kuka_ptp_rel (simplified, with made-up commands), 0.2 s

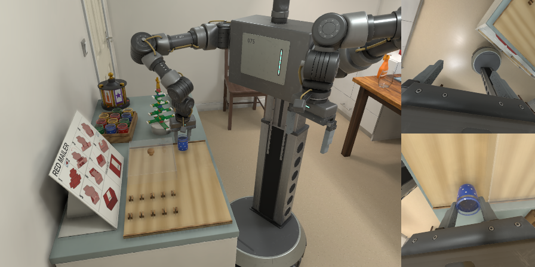R joints 91 23 -129 124 -67 -12 124, 358 -249 69, -9 -19 -98, 89 -45 0, 48. L joints 140 50 -127 128 -75 26 150, 408 351 358, 0 0 -100, -19 -98 0, 110. Torso joints 842. Base. Camera 1099 647 801, -59 -62 -52, -72 70 -1

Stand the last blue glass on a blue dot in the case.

R: PTP_REL {A1 -0.02, A2 0.34, A3 0.02, A4 0.27, A5 0.18, A6 -0.41, A7 -0.16}
R: GRIP(42.1)
L: PTP_REL {A1 0.04, A2 0.02, A3 0.01, A4 0.06, A5 -0.01, A6 0.01, A7 0.04}
